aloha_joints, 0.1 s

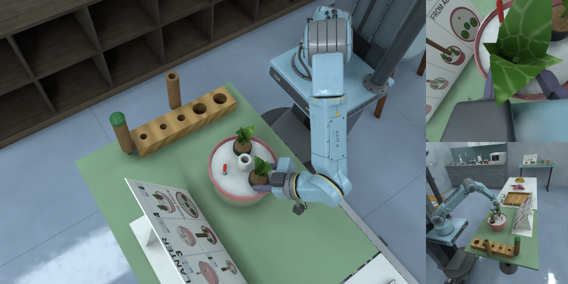R joints -32 51 23 92 136 -97 -8, 549 287 125, 52 -64 -57, -78 -63 0, 53. Torso joints 510. Camera 882 530 1011, -30 -41 -86, -83 56 2
[-0.558, 0.886, 0.398, 1.607, 2.367, -1.686, -0.142, 0.73, 0.510]

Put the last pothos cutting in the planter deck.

[-0.558, 0.886, 0.398, 1.607, 2.367, -1.686, -0.142, 0.88, 0.510]
